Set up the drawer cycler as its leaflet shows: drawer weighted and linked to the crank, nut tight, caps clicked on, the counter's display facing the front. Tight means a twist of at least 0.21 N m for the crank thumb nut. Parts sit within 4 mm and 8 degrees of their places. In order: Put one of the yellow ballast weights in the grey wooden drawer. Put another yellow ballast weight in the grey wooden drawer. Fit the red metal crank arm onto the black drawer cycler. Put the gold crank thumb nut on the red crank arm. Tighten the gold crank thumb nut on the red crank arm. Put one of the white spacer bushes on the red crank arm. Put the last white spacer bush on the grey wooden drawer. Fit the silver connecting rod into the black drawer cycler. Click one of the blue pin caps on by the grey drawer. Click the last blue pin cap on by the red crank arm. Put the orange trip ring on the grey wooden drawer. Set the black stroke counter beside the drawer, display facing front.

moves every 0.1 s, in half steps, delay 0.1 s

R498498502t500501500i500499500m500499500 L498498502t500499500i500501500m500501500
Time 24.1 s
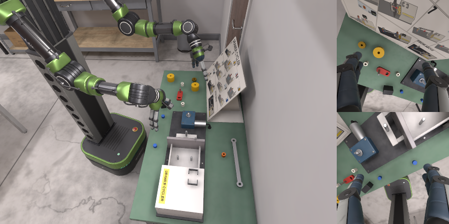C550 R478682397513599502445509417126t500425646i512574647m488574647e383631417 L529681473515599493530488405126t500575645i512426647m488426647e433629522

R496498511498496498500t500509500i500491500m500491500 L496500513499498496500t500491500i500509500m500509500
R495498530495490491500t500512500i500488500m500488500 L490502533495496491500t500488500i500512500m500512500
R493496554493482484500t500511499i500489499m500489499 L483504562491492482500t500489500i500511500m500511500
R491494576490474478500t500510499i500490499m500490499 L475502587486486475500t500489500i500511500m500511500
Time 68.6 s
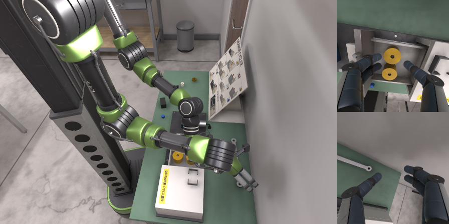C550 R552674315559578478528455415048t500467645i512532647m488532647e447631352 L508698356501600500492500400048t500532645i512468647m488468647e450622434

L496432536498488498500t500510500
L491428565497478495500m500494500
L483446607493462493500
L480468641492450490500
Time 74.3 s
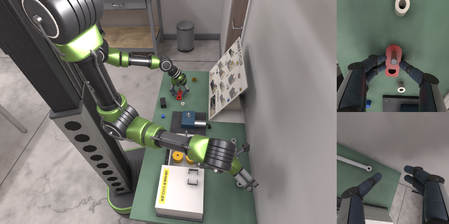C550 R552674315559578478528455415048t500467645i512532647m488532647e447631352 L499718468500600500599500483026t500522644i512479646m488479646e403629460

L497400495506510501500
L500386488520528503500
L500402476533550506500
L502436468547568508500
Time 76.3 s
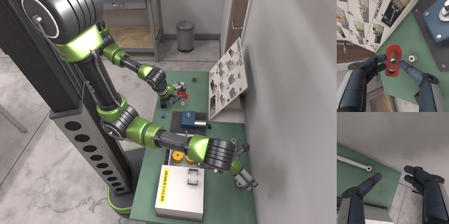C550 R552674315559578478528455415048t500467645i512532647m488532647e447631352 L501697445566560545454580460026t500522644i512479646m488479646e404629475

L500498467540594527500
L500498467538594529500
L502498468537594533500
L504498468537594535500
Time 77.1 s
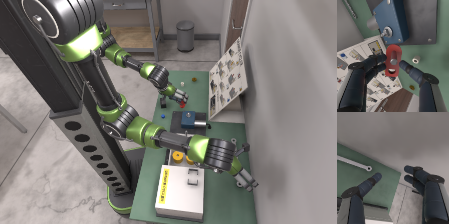C550 R552674315559578478528455415048t500467645i512532647m488532647e447631352 L502697433565576499437554556026t500522644i512479646m488479646e407630473

L506496465534588547500
L507496463534588549500
L506496468529572542500
L501496480520546528500
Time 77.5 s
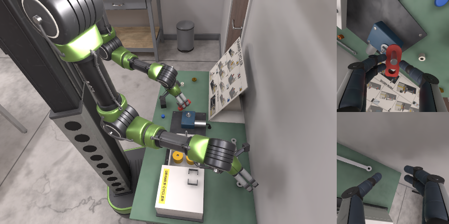C550 R552674315559578478528455415048t500467645i512532647m488532647e447631352 L503697427540591488463528589026t500522644i512479646m488479646e415631467

L497498491510522514500
hold
hold
L498498502
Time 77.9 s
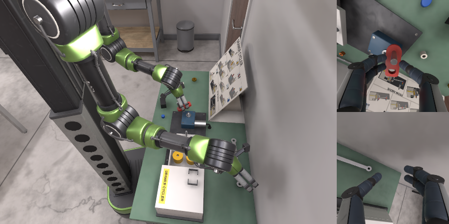C550 R552674315559578478528455415048t500467645i512532647m488532647e447631352 L503697425529595489475519595026t500522644i512479646m488479646e421631464

hold
L500498498502504502500
L504496489510524514500
L506496479519546530500
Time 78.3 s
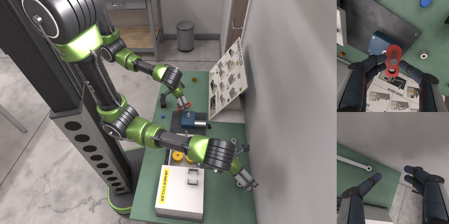C550 R552674315559578478528455415048t500467645i512532647m488532647e447631352 L503697425529595489476518595026t500522644i512479646m488479646e421631464

L509496473524558537500
L507498473524556537500
L504502478519544530500
L501504484515532521500
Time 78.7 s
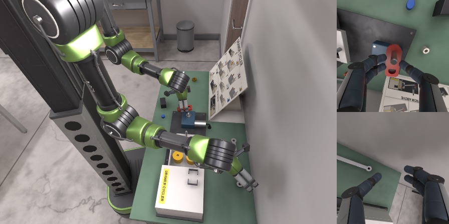C550 R552674315559578478528455415048t500467645i512532647m488532647e447631352 L504697421508600496503504600026t500522644i512479646m488479646e429631458

L499506492508520512500
hold
L498504500
hold
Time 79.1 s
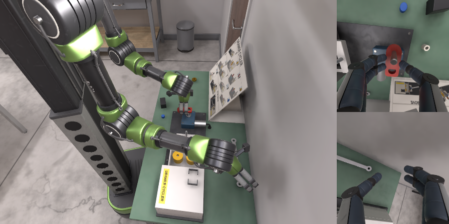C550 R552674315559578478528455415048t500467645i512532647m488532647e447631352 L504698420500600500514500599026t500522644i512479646m488479646e433630454

hold
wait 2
L498500502t500479492i500519493
L496504501498500502500
L496506501496500501500
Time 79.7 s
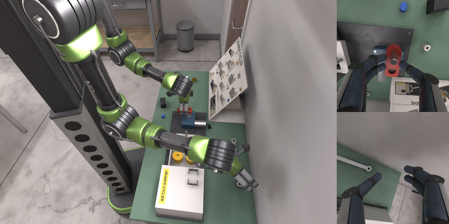C550 R552674315559578478528455415048t500467645i512532647m488532647e447631352 L504698419500600500514500599026t500522644i512479646m488479646e434630454

L498508502493500503500
L498508502
L498508502
L498510502
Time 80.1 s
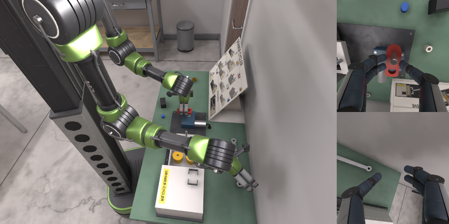C550 R552674315559578478528455415048t500467645i512532647m488532647e447631352 L504700419499600497514503599026t500522644i512479646m488479646e434630454

L498512502
L498512502
L498512502
L498510502
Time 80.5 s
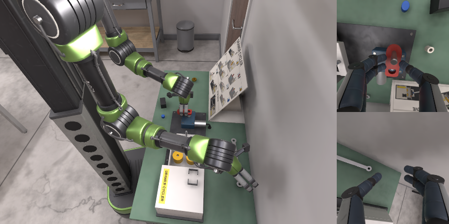C550 R552674315559578478528455415048t500467645i512532647m488532647e447631352 L504702419499600497514503599026t500522644i512479646m488479646e434630454

L498512502
L498512502
L498512502
L498510500
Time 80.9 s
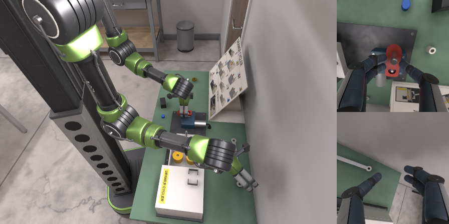C550 R552674315559578478528455415048t500467645i512532647m488532647e447631352 L504704419499600497514503599026t500522644i512479646m488479646e434630454

L498510500
L498512500
L498512502
L498510502
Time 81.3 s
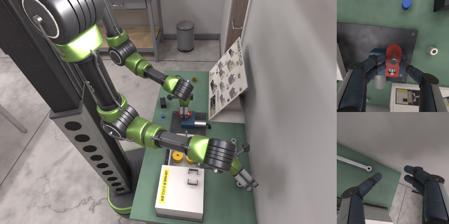C550 R552674315559578478528455415048t500467645i512532647m488532647e447631352 L504706419499600497514503599026t500522644i512479646m488479646e434630454

hold
hold
hold
L500498502
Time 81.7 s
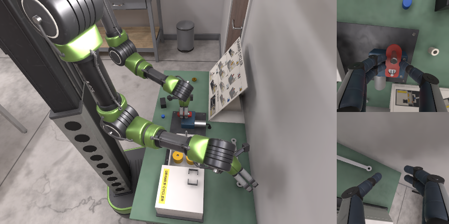C550 R552674315559578478528455415048t500467645i512532647m488532647e447631352 L504706419499600497514503599026t500522644i512479646m488479646e435630453

hold
hold
L498500502
L498498502
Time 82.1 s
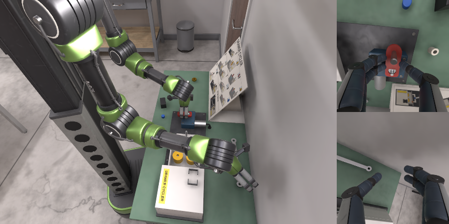C550 R552674315559578478528455415048t500467645i512532647m488532647e447631352 L504706419499600497514503599026t500522644i512479646m488479646e435630453

hold
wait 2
Lt500480493i500518493m500518494
L498502502t500490497i500509497m500509497
L498504500t500501500i500500501m500500501
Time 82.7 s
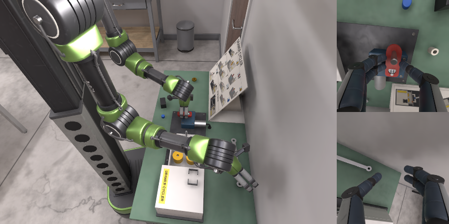C550 R552674315559578478528455415048t500467645i512532647m488532647e447631352 L504706419499600497514503599026t500522644i512479646m488479646e434630453

L498506500t500501500i500498500m500498500
Lt500502500i500497500m500497500
Lt500503500i500496500m500496500
L498500502t500509500i500491500m500491500
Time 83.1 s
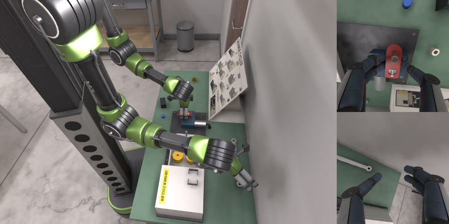C550 R552674315559578478528455415048t500467645i512532647m488532647e447631352 L504707419499600497514503599032t500525645i512476647m488476646e435630453

Lt500516500i500486500m500486500
Lt500512501i500488500m500488500
Li500492500m500492500
hold
